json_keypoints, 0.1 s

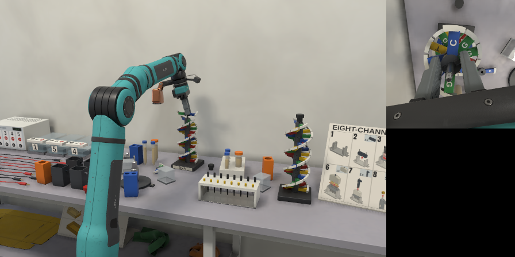R 762 162 267, 11 -21 -97, -88 -48 0, 27. Base. Camera -494 -777 590, 78 57 -25, 58 -81 -1
{"arm": {"points": [748.4, 187.6, 383.9, 782.6, 173.2, 267.5, 741.5, 151.0, 267.5]}, "base": [0.0, 0.0, 0.000]}

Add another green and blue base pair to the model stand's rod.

{"arm": {"points": [748.6, 187.9, 369.4, 771.1, 167.3, 252.9, 753.5, 157.8, 252.9]}, "base": [0.1, 0.1, 0.000]}
